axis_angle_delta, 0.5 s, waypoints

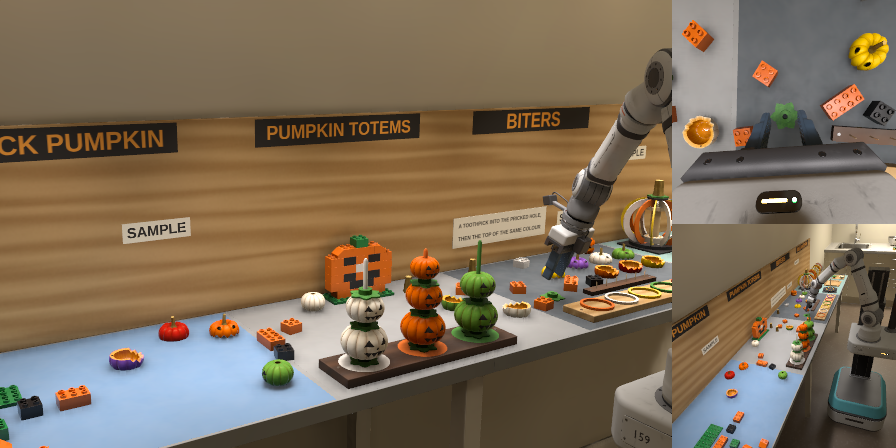R -134 -498 863, 4 -34 -94, -99 -12 0, 38. Base. Camera 1152 578 1334, -52 -82 -22, -84 54 1

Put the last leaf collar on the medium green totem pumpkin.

position: 0.1 0.0 -4.3
